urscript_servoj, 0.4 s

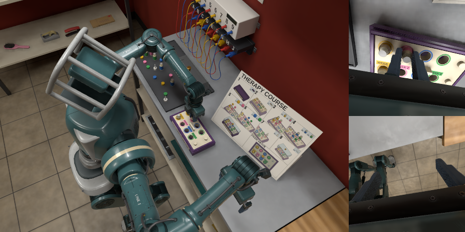R joints 18 118 -8 109 119 -92 13, 321 -452 1048, 0 0 -100, 0 -100 0, 110. L joints 102 10 -109 93 -79 72 -100, 427 -12 856, 0 0 -100, 2 -100 0, 21. Torso joints 320. Base. Camera 20 -622 1937, 25 50 -83, 89 -45 0
servoj([0.3134, 2.0510, -0.1334, 1.9050, 2.0703, -1.6092, 0.2352]) # right
rq_move(0) # right
servoj([1.7736, 0.1792, -1.9098, 1.6226, -1.3780, 1.2648, -1.7401]) # left
rq_move(207) # left
set_torso([0.320])
set_base([0.000, 0.000, 0.0000])

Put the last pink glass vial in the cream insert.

servoj([1.7680, 0.1775, -1.9133, 1.6200, -1.3818, 1.2612, -1.7403]) # left
rq_move(179) # left
set_base([0.000, 0.000, 0.0001])
